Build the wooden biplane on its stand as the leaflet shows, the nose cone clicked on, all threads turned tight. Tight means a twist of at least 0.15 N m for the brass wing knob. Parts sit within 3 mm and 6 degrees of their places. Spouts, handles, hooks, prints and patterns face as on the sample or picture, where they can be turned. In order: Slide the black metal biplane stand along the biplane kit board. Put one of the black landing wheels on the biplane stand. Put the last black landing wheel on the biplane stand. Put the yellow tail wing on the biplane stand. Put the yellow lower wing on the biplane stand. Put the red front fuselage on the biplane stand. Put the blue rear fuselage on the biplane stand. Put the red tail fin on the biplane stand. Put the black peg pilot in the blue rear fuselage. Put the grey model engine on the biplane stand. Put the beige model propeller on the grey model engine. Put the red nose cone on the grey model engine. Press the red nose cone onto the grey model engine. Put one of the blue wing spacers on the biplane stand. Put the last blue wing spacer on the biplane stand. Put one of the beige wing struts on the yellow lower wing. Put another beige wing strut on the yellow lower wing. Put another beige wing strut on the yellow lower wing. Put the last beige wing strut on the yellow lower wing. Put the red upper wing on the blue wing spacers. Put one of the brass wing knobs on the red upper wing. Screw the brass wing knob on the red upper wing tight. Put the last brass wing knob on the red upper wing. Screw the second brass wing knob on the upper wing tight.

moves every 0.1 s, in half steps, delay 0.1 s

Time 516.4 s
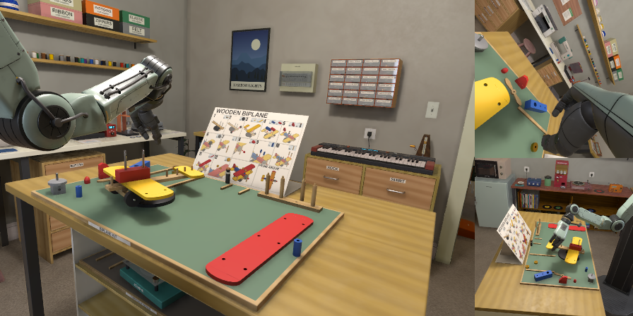C513 R431545498520589542420489560027t519524649i520588650m508552590r487548580e415518383

R457532555508460487500
R455538553508460487500
R456542551506464489500
R458546549506468491500
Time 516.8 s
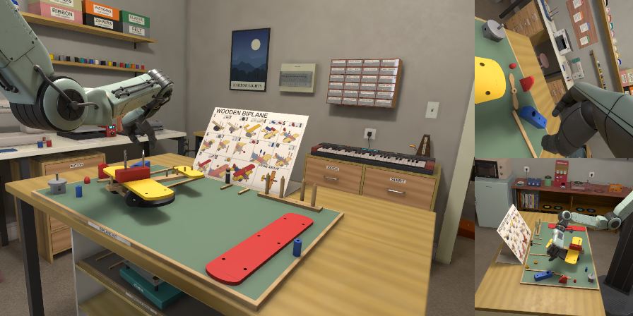C513 R421553510514585552406495533027t519524649i520588650m508552590r487548580e415510394

R461550544506472491500
R469554533505478493500
R478548520505486495500
R490536508502494498500
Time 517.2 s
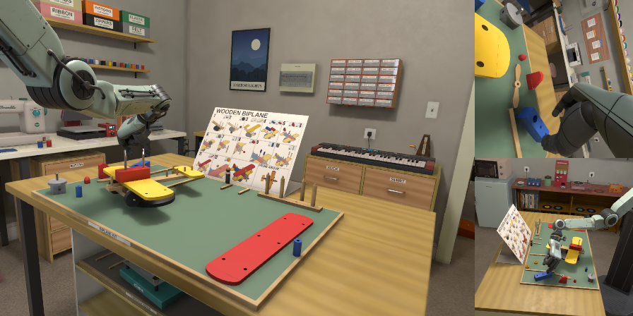C513 R414564519509582557401500516027t519524649i520588650m508552590r487548580e415502404

R498526502500498500500
R500516500
R500508500
hold
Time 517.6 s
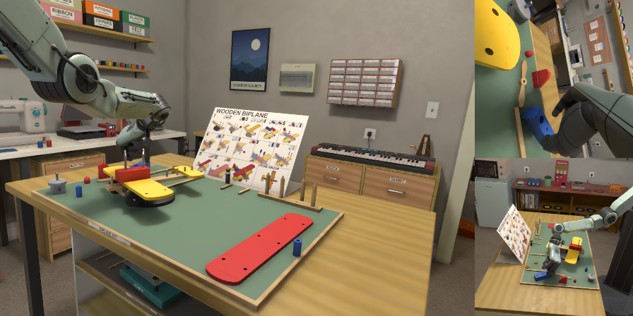C513 R414567519508582557401500515027t519524649i520588650m508552590r487548580e416500405

hold
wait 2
R500516498
R498530498498498500500
R498532498
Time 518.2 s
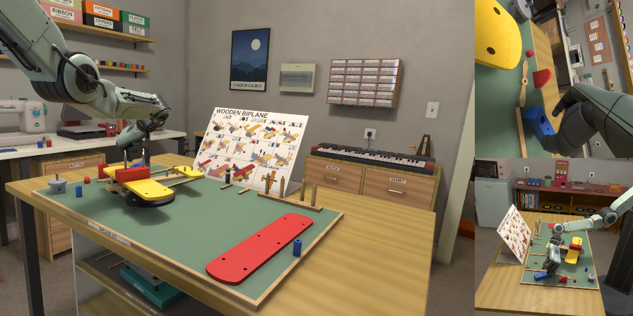C513 R414570519508582557401500515027t519524649i520588650m508552590r487548580e416499407

R500526500
R500516500
hold
R500498498
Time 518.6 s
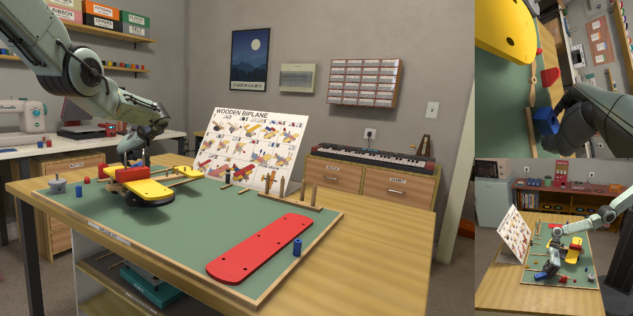C513 R414575519508582557401500514027t519524649i520588650m508552590r487548580e417497408

hold
hold
Rt500503500i499499500
Rt500507500i500496500
Rt500510500i500493500
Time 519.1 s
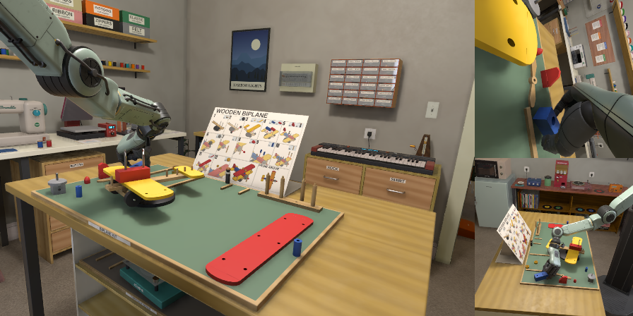C513 R414575518508582556401500514026t519525649i520588650m508552590r487548580e417497408

Rt500511499i501490500
Rt500510499i501489500
Rt500500499i500497500
Rt501511497i501489497m500500498r500500498
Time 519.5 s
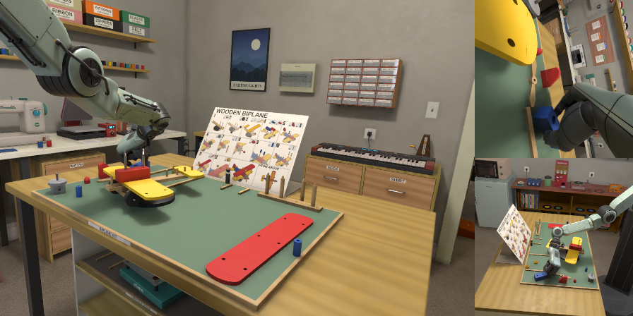C513 R414575518508582557401500514014t519534649i520581651m508552590r487548580e417497408

Rt503524492i504478492m500500496r500500496
Rt504533488i505470488
Ri505471489m500500496r500500496
Ri505471489m500500496r500500497
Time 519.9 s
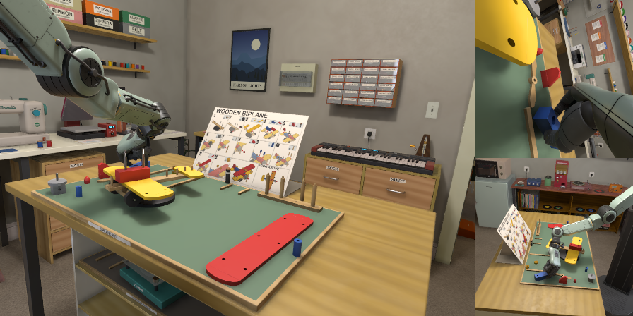C513 R414575518508582556401500514012t519534648i520579650m508552586r487548576e417497408

Rm500500496r500500497
Rm500500496r500501497
R500498500
R500486500m500500496r500501497
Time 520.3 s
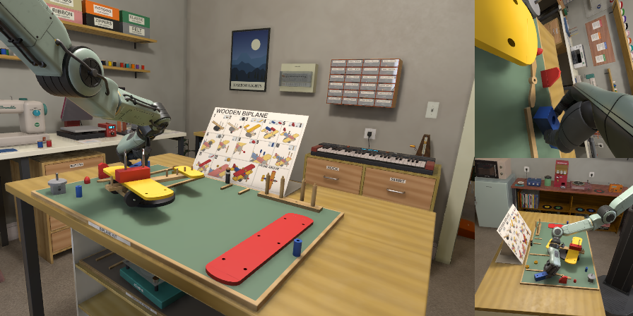C513 R414575518508582556401500514012t520535648i520579650m508553580r487549572e417497408

R500474498
R503462493500504500500m500501497r500501497
R509454485500506500500
R515454476500508500500
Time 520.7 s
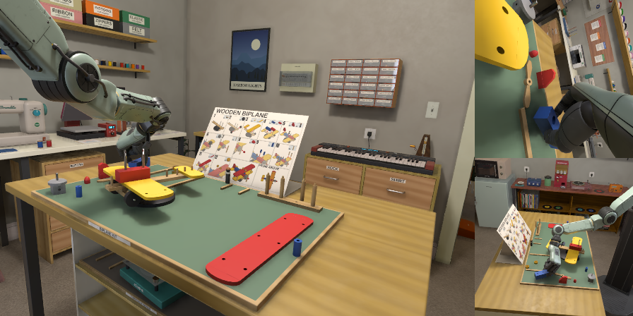C513 R415568517509582556401500516012t520535648i520579650m508553577r487550568e415503403

R520458467500510500500r499501499
R524462458500514500500
R527462452502516500500
R533462445502520500500
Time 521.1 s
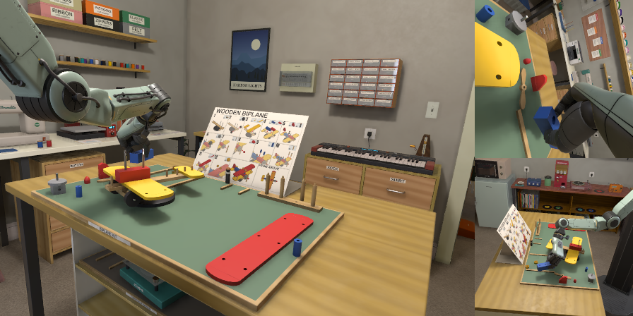C513 R420559509514582555403500525012t520535648i520579650m508554576r486551567e414513391

R538464438500522500500
R542466430500524500500
R544468427500526500500
R545472425500526500500
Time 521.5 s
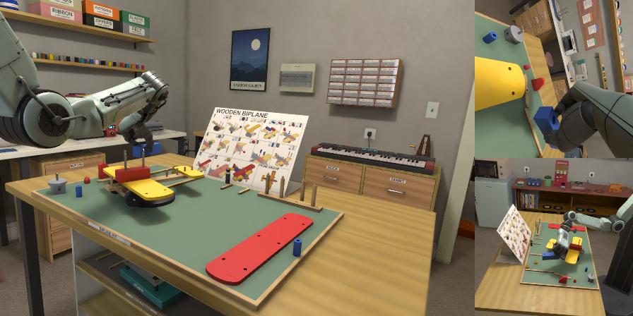C513 R429551495524582553409499542012t520535648i520579650m508554576r486551567e412521376

R547476425500526500500
R547480425500528500500
R547486425500528500500
R549494426500528500500
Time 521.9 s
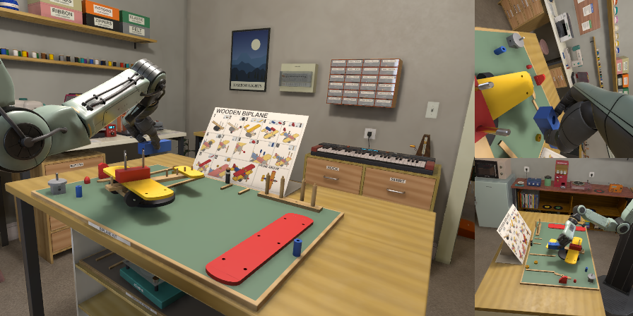C513 R438546480532581548418499557012t520535648i520579650m508554576r486551567e410526366

R546502427498526500500
R537518442498520500500
R526530460500514500500
R514532480500508500500
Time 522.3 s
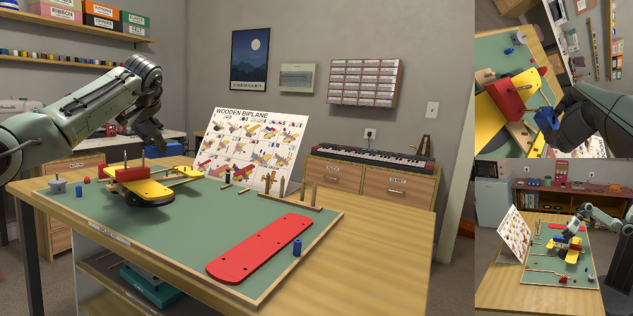C513 R448547463541582541431498572012t520535648i520579650m508554576r486551567e406530352

R505526495
R502516500
R500510500
hold
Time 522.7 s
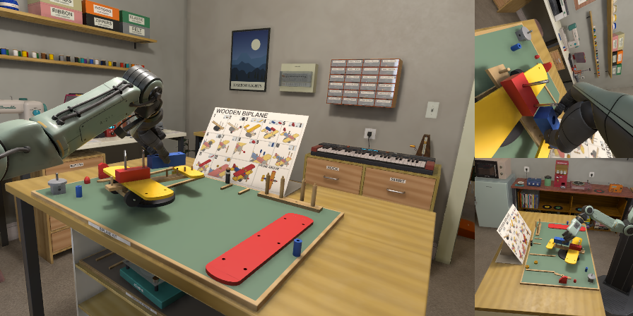C513 R450552461541582540432498574012t520535648i520579650m508554576r486551567e405530351

hold
R500500500500502500500
hold
hold
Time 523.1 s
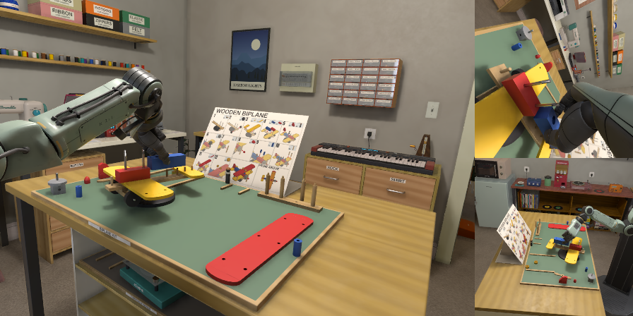C513 R450552461542582540433498574012t520535648i520579650m508554576r486551567e405530350

hold
R498500498
R497504495500500498500
R495506495
R494506497500500498500
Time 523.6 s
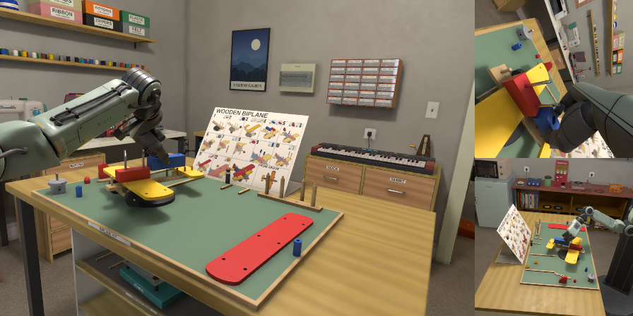C513 R449553461542581540433499574012t520535648i520579650m508554576r486551567e404531349

R496504499
R498504500
R500506500
R500508500
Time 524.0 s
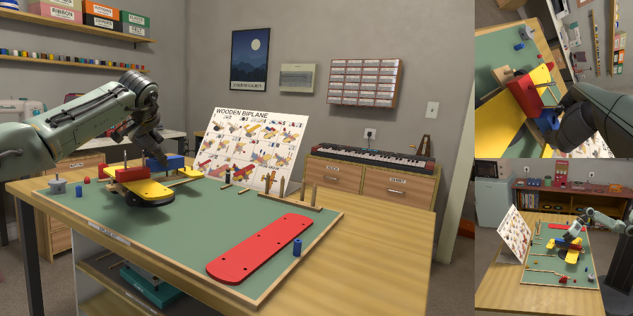C513 R449554460543581540433499574012t520535648i520579650m508554576r486551567e403531349

R500508500
hold
hold
hold
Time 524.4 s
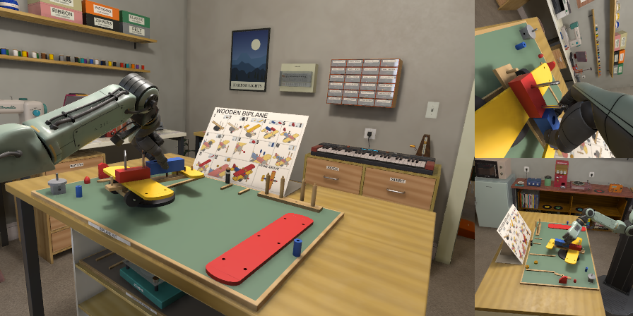C513 R449556460543581540433499574012t520535648i520579650m508554576r486551567e403531348

R500502500
R500506500
R500508500
R500508500
R500510500
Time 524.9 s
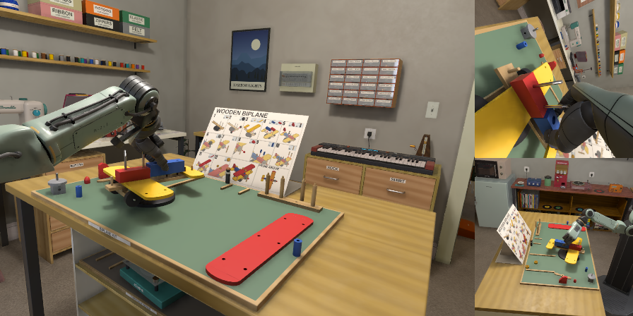C513 R449557460543581540433499574012t520535648i520579650m508554576r486551567e403531348

R500510500
R500508500500498498500
R500508500
R500508500
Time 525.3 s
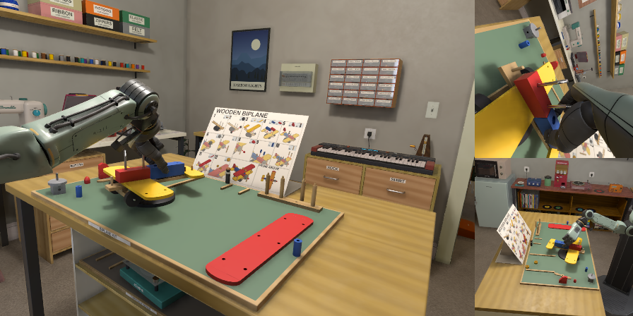C513 R449559460543581540432500574012t520535648i520579650m508554576r486551567e403531348

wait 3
Rt502516496i503484496
Rt501500500i500499500
Rt500499500i500501500
hold
Rt500500499i500500499
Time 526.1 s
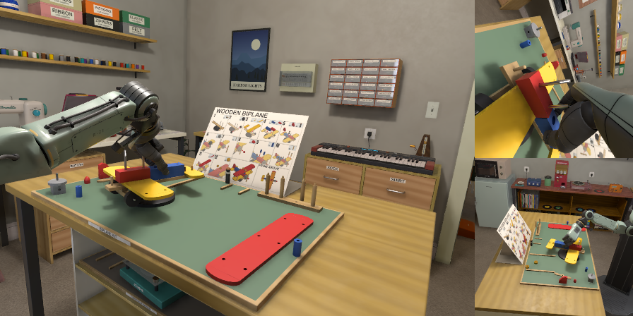C513 R449560460543581540432500574016t520532648i520581650m508554576r486551567e403531348

Ri500501500
Rt500496500i499504500m500500501r500500501
Rt500490500i499509500m500499506r500498506
Rt500491501m500500507r501497508
Rt500495500i500503500m500500507r501497508
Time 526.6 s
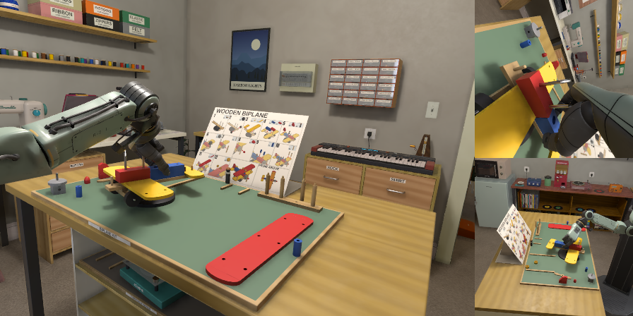C513 R449560461543581540432500574028t520524648i519589650m508553581r486549573e403531348

Rt500499500m500500507r500499506
Rm500499506r500500504
hold
hold
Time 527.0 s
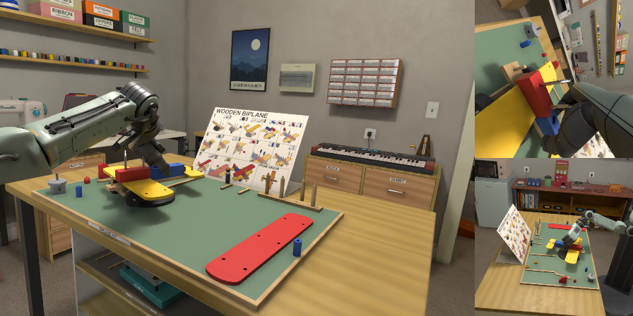C513 R449560461543581540432500574028t520523648i520589650m508552589r486548579e403531348

R493490493t500503500i500497500r500500501
R487476492t500506500i500494500
R488456508496500501500t500509500i501491500
R489440528491498504500t500502500i500498500
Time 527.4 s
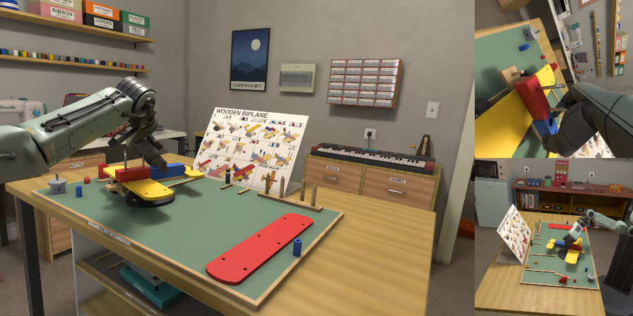C513 R447554460543581539432500574020t520529648i520583650m508552589r487548580e403531349

R474446550484494511500t501512498i502488498m500500498r500501498
R457464565479492516500t500499500i500499500m500500501r500501500
R443480567476492522500t500501501i500498501r500500501
R435490563475492524500t500504499i500495499m500501500r500499500
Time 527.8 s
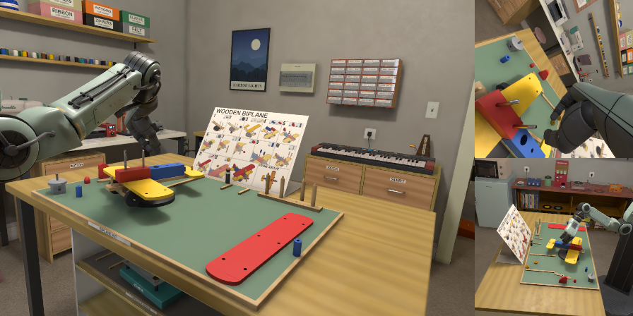C513 R438546472531591528428503570014t520532648i521579650m508552590r487549579e410525367

R432498558478494522500t502520495i503480494m500500497r500500496
R430504556479494523500t499500500i500502500m499500500r500500501
R426508555479494523500t499493502r500500502
R425512555479494523500m500500502
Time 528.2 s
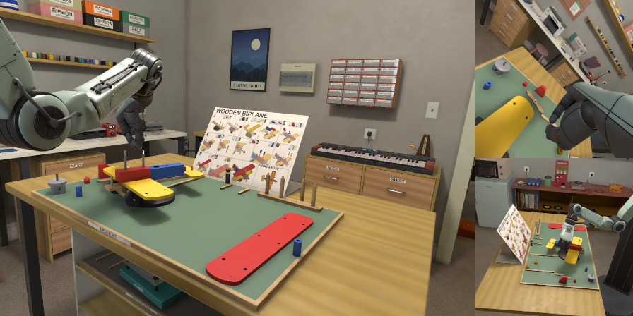C513 R421547485514598512425503566007t520538647i521575649m508552589r487548580e412517385

R421518550482494521500
R420522548483496517500
R418526546485496515500
R420532544487496514500
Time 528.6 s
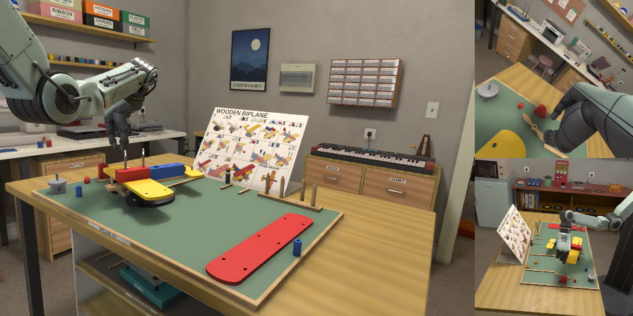C513 R403552495501600498422502562013t520534648i521579650m508552590r487548580e410508399

R433536534490498512500
R450538525494500509500
R473534513
R489526504502500502500
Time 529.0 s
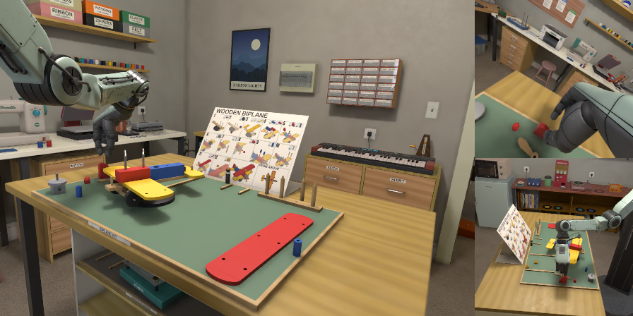C513 R391560501494599491421501561013t520533648i521579650m508552590r487548580e407501407

R500516500
R502510500
hold
R500504500
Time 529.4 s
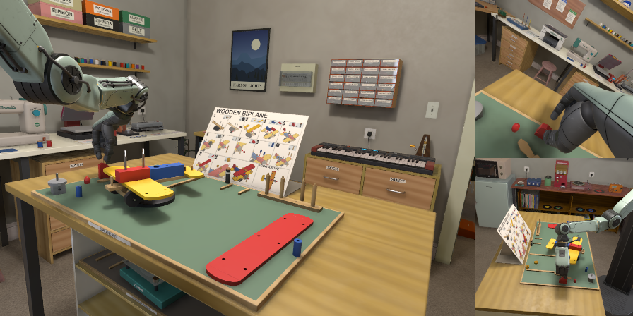C513 R391563501494599491421500561013t520533648i521579650m508552590r487548580e407501407

hold
hold
hold
R502512500
R502524500
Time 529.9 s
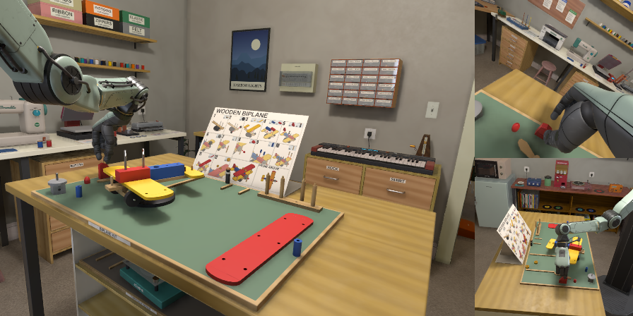C513 R391563501494599492421500561013t520533648i521579650m508552590r487548580e407501407

R500530500
R500530500
R500528500
R500522500
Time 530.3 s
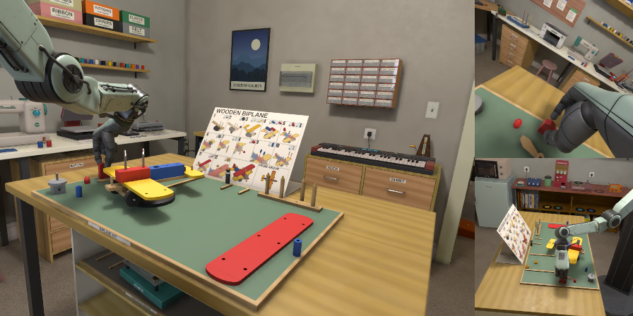C513 R391570501494599491421500561013t520533648i521579650m508552590r487548580e407500408

R500512500
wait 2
Rt500501500
Rt500505500i500497500
hold
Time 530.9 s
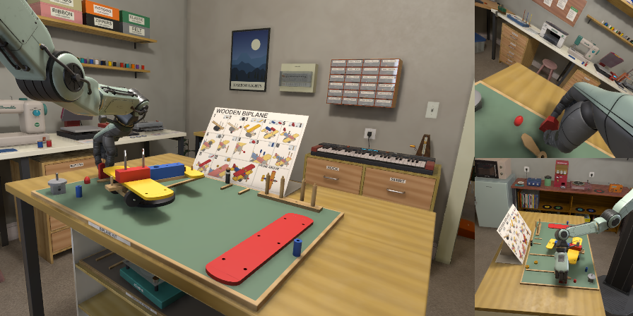C513 R391572501494599492421500561012t520534648i521579650m508552590r487548580e407500408

Rt500504500i500497500
Rt500503500i500497500
Rt500503500i500497500
Rt500503500i500497500
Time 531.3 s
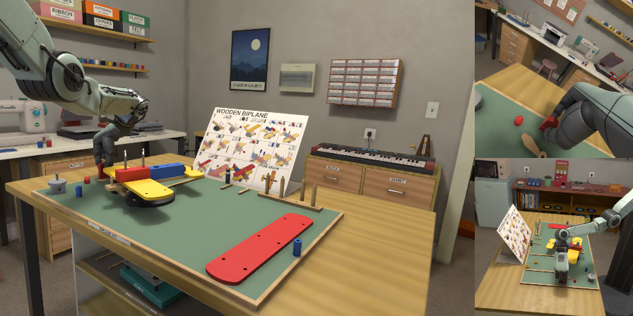C513 R391572501494599492421500561006t520539648i521575650m508552590r487548580e407500408

Rt499504500i500497500
Ri500497500
Rt500504500i501496500
Rt500501500i500499500
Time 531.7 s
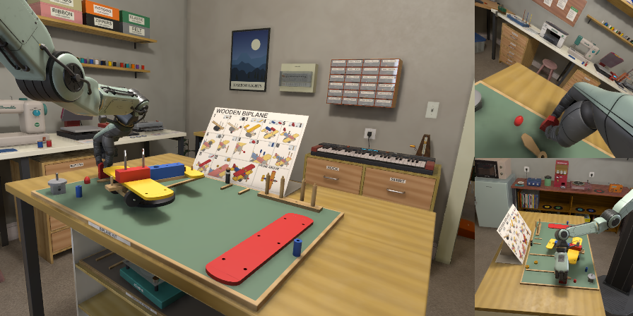C513 R391572501494599492421500561000t519543649i521572650m508552590r487548580e407500408

Rt501507498i501494498m500500498r500500498
Rt502512496i502488496m500499496r500500496
Rt502514495i502487495
Rt502514495i502486495m500500496r500500496
